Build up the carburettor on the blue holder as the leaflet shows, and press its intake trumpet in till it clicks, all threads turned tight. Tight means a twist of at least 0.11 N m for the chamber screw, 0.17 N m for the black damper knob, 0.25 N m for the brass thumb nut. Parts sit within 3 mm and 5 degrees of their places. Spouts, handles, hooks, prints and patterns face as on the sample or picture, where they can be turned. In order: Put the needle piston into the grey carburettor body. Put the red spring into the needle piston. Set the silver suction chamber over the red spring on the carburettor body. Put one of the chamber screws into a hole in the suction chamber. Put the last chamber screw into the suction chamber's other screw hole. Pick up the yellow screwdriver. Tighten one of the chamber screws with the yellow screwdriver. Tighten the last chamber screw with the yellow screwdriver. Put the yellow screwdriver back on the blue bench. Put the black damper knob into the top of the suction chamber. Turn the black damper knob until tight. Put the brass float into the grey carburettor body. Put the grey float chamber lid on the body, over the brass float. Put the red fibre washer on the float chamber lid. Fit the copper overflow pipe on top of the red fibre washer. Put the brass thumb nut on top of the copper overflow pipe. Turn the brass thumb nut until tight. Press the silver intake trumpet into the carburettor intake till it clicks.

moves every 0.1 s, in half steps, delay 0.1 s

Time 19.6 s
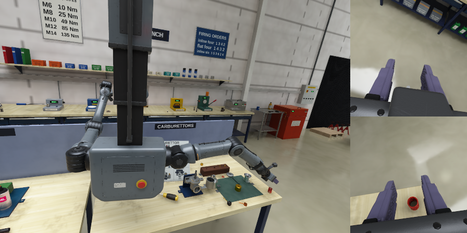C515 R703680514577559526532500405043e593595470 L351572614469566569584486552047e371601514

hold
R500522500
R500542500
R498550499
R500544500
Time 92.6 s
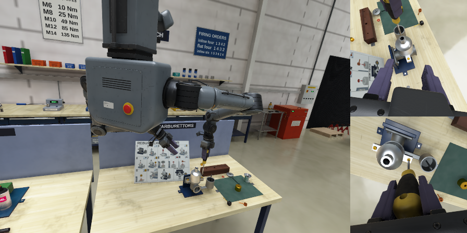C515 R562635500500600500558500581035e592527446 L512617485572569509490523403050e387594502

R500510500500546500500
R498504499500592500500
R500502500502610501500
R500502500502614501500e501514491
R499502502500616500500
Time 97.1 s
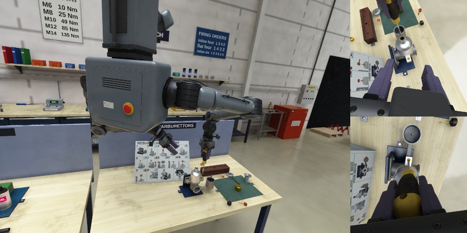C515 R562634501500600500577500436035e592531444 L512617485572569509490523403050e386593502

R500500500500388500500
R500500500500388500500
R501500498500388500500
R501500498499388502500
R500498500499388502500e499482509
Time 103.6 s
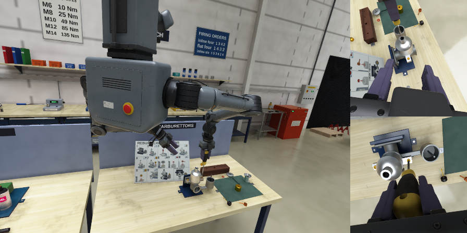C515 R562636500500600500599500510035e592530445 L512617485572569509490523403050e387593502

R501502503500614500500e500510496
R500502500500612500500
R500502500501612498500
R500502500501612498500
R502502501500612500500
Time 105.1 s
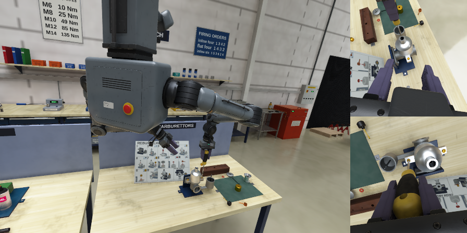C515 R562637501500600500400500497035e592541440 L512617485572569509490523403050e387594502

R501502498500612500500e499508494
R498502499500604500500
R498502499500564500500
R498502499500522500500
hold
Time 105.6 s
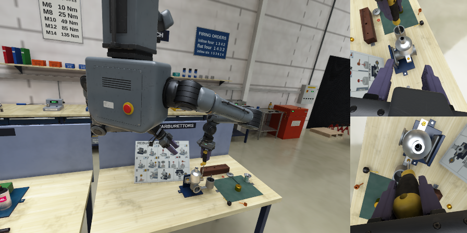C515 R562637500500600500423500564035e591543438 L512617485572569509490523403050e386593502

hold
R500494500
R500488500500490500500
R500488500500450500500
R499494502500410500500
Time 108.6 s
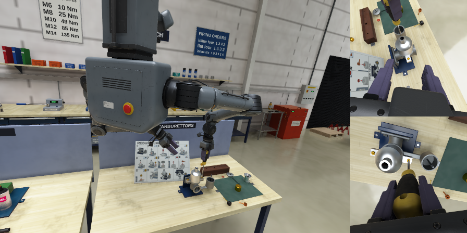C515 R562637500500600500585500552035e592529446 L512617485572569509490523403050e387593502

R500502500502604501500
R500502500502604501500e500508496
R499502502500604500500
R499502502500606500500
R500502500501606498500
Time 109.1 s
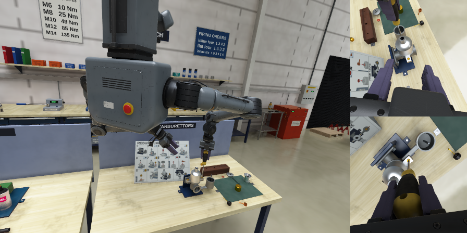C515 R562637501500600499590500456035e592533444 L512617485572569509490523403050e387594502

R500502500503604499500
R502502501500604500500
R502502501500604500500
R500502500501604498500e500512493
R501502498501606498500
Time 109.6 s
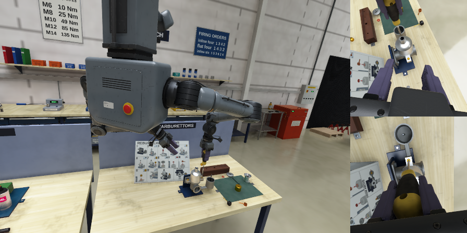C515 R562637501500600500512500401035e592537442 L512617485572569509490523403050e387593502

R503502499500606500500
R503502499500604500500e499506497
R500502500500604500500
R500502500500604500500
R501502498500598500500
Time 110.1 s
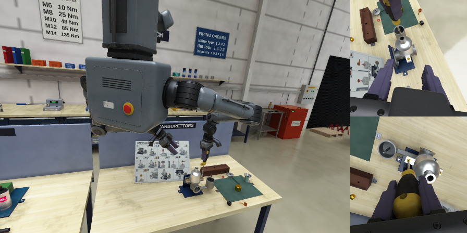C515 R562637501500600500423500436035e592540440 L512617485572569509490523403050e387593502

R501502498500560500500
hold
hold
hold
R500502500500540500500
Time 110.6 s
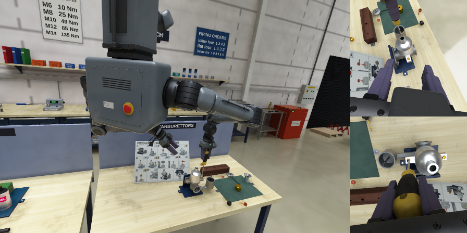C515 R562637501500600500409500459035e592541439 L512617485572569509490523403050e387593502

R500502500498582499500
R498502499498596499500e497508501
R499502497500596500500
R501502498500596500500
R500502500500590500500
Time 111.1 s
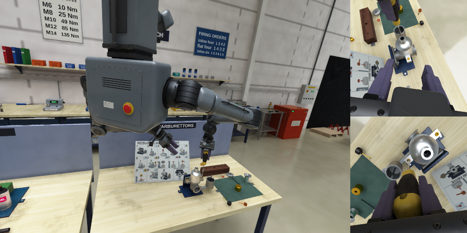C515 R562637500500600500410500543035e591543438 L512617485572569509490523403050e386593502

R498502499500556500500
hold
R500502500500502500500
hold
R500500500
R500494500
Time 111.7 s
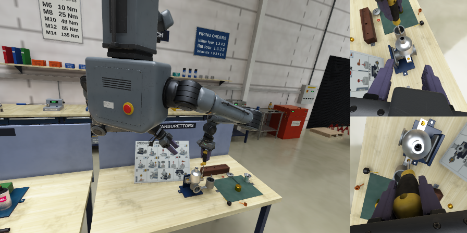C515 R562637500500600500423500564035e591544438 L512617485572569509490523403050e386593502

R500488500500492500500
R499488502500452500500e505474510
R499494502500410500500e505468515
R502498501500392500500
R500500500500388500500
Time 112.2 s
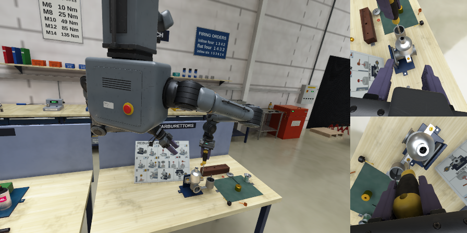C515 R562635501500600500403500523035e592539440 L512617485572569509490523403050e387593502

R500500500498388499500e502484508
R500500500498388499500
R500500500500388500500
R498500499500388500500
R500498500500388500500e501486506
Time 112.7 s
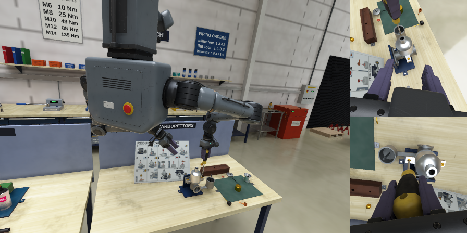C515 R562635500500600500442500419035e592536441 L512617485572569509490523403050e387593502

R499498502500388500500
R500500500500388500500
R498500499500390500500e501484506
R500500500500388500500
R500498500500388500500
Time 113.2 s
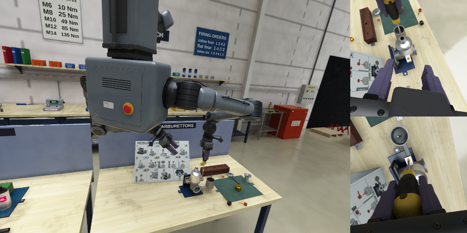C515 R562635501500600500533500406035e592533443 L512617485572569509490523403050e387594502

R501500498500388500500
R500500500500388500500
R500500500500388500500
R500498500500388500500
R500498500500388500500
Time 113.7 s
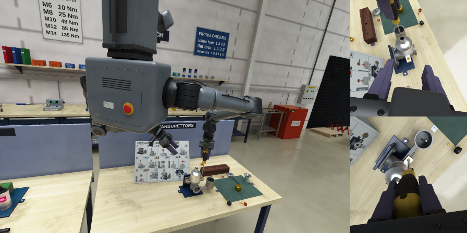C515 R562635500500600500599500484035e592530444 L512617485572569509490523403050e387594502

R500500500500388500500
R500500500500388500500e498482511
R501500498500396500500
R502506501500436500500
R500514500499486502500
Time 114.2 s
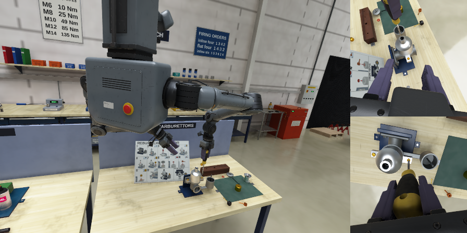C515 R562635500500600500567499575035e592527446 L512617485572569509490523403050e387594502

R500510500500542500500
R500502500500586500500
R500502500500606500500
R500502500500610500500
R500502500500608500500e500508496
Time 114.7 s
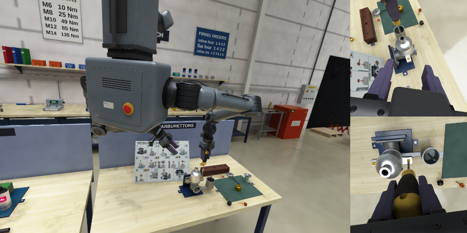C515 R562637500500600500599500512035e592531445 L512617485572569509490523403050e387594502

R500502500500608500500
R500502500501608498500
R500502500501608498500
R500502500500608500500e499508497
R502502501500610500500
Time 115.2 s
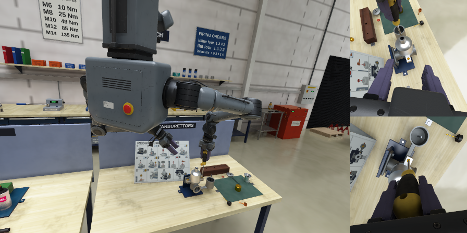C515 R562637500500600500569500428035e592534443 L512617485572569509490523403050e387593502

R500502500500610500500
R500502500500608500500e499508497
R500502500500608500500
R500502500500602500500
R500502500500566500500
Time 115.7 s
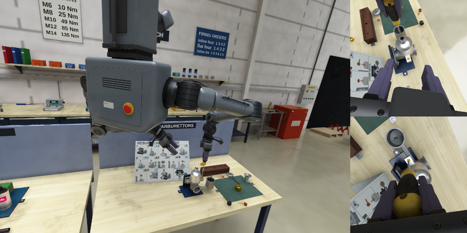C515 R562637501500600500475500403035e592536442 L512617485572569509490523403050e387593502

hold
R500502500500508500500
hold
hold
R501502498500494500500 L493498503
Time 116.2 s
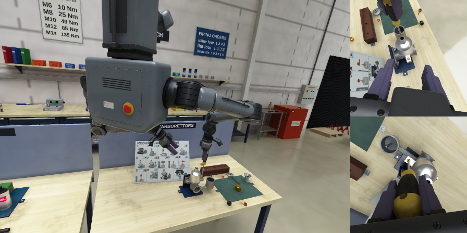C515 R562637501500600500458500409035e592537442 L512617485572569509490523403050e387593502

R501500498500486500500 L484494506501502503500
R500490500 L475494510502502504500
R500478500500496500500 L468496513502502504500
R500468500500498500500 L457506515503504507500
R499458502 L449516517505504508500
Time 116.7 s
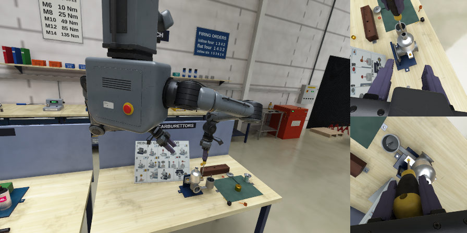C515 R562633500500600500464500407035e593535441 L504616488570571509487524404050e381592502

R496440500500498500500e507466497 L440528519505506508500
R489422498500494500500e507442504 L438534519503506509500
R481402497498486499500e505422508 L438540519505506510500
R470390495498476499500e499404513 L439546513506506509500
R460402491500464500500e491404513 L440550511506506506500
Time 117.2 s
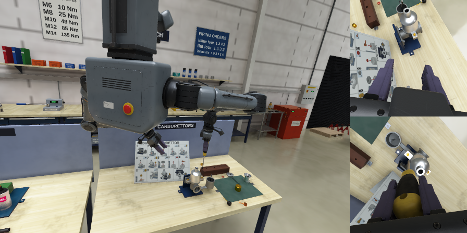C515 R558612500501600500471500404035e594517442 L489624492564576508480527406050e365585503

R457422486497454501500e491414511 L443552511506506506500
R455450485497450501500e489436514 L444552509506506506500
R457478486500448500500e485464519 L447554509505506508500
R455514481499450502500 L452554507503506507500
R457538482499450502500 L461550506504504505500
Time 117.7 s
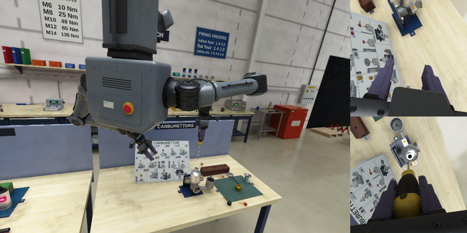C515 R546598496501600500516500401035e591504446 L473639495560580508473530409050e352579501

R460568481500452500500 L468542505505504503500
R463592483502456501500 L477532502
R471598486502466501500 L483526501501502503500
R483592489500476500500 L487520501
R492570495500488500500
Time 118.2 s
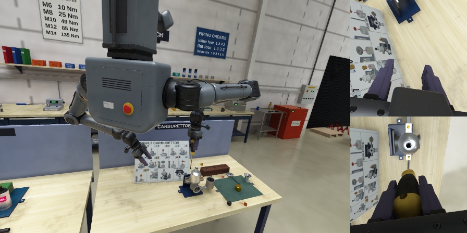C515 R537620492500600500553500415035e588517455 L466649496558581509469532410050e348577499

R495546497500494500500
R498522499
hold
hold
L500500500
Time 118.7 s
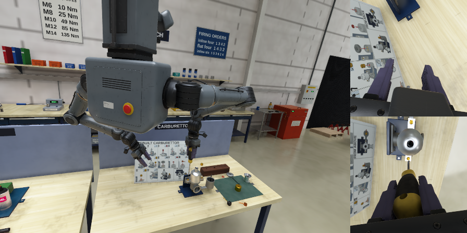C515 R536629491500600500556500417035e588521457 L466650496558581509469532410050e348577499

R500500500
R500508500
R500518500
R500522500
R502522501502500501500
R501516503
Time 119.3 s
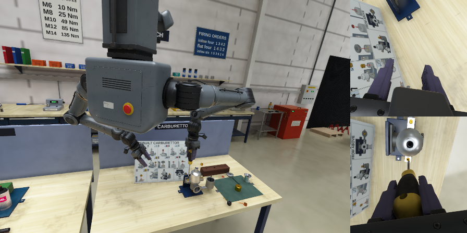C515 R536634491500600500556500417035e587524457 L466650496558581509469532410050e348577499

R500512500
R499508502
R500508500500506500500
R500504500500544500500
R500506500500582500500
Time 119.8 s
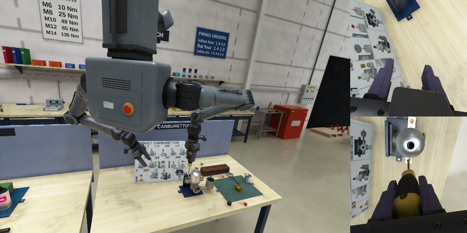C515 R536636492500600500551500414035e587526457 L466650496558581509469532410050e348577499

R500506500500600500500e502514494
R500506500500604500500
R500504500500604500500
R501504498500604500500
R501504498500604500500e505514489 L500500500
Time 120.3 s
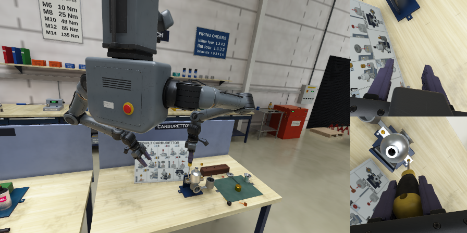C515 R536636492500600500451500413035e588530454 L466650496558581509469532410050e348577499

R501504498500604500500
R500504500500602500500
R500504500500602500500e503512492
R501504498500604500500
R501504498500598500500
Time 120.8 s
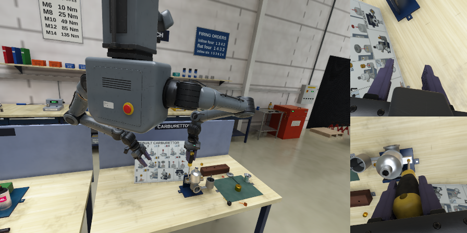C515 R536636492500600500402500481035e588534453 L466650496558581509469532410050e348577499

R501504498500560500500
R500504500500520500500
hold
hold
R501496498
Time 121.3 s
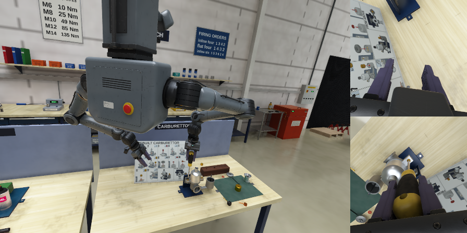C515 R536636492500600500402500518035e588535452 L466650496558581509469532410050e348577499

R501490498502494501500
R500490500500454500500e502484504
R499494502500410500500e497482512
R499498502500392500500
R500500500500388500500
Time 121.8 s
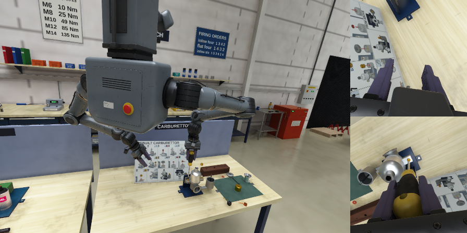C515 R536635492500600500404500473035e589532453 L466650496558581509469532410050e348577499

R500500500500388500500e499482509
R500498500500388500500
R500498500501388498500
R499500497500388500500e495484511
R500500500500388500500
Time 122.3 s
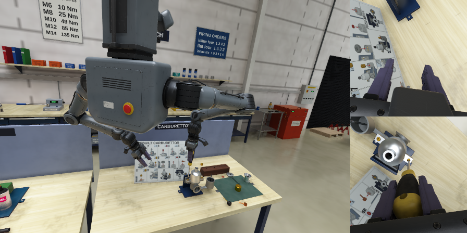C515 R536635492500600500478500402035e588528455 L466650496558581509469532410050e348577499

R502500501500388500500
R501500498500390500500e496482509
R500498500500388500500
R500498500500388500500
R498500499500388500500
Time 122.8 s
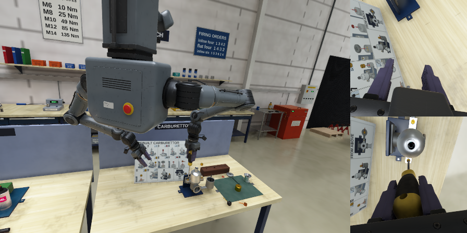C515 R536634491500600500575500434035e587524458 L466650496558581509469532410050e348577499

R500500500500388500500e503496499
R500500500500388500500
R500500500500388500500e503496499
R500500500500388500500e502504497
R503500499500388500500
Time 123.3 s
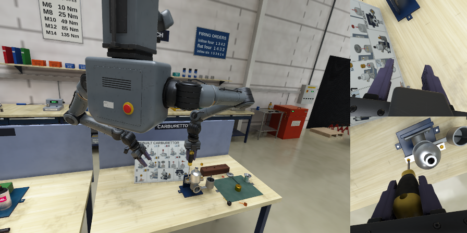C515 R536635491500600500594500534035e587523458 L466650496558581509469532410050e348577499

R503500499500390500500e503502495
R500498500500390500500
R500500500500396500500
R499506502500434500500
R500512500500486500500
